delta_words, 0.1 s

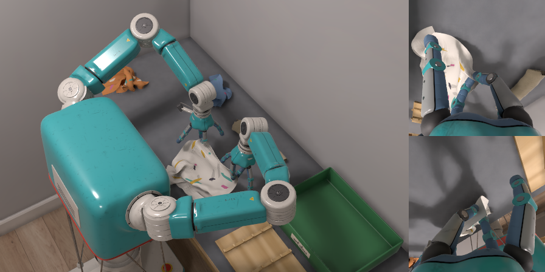R 132 1387 1019, -20 97 -13, -80 -24 -55, 0, tips 0 -4 126, 75 0 122, 0 8 128, -75 0 122. L 15 1387 1187, 0 100 -1, -25 1 97, 0, tips 0 -1 121, 83 0 119, 0 -14 122, -75 0 122. Base. Camera 1484, 1 76 65, 100 -2 0

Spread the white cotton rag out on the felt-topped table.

R right 15 down 15 away 10 tipnear 2 tipleft 3t500523485i500500500m500465477r500500500 L right 15 down 16 away 10 tipaway 0t500487491i502500498m500522487r500500500 B500500500
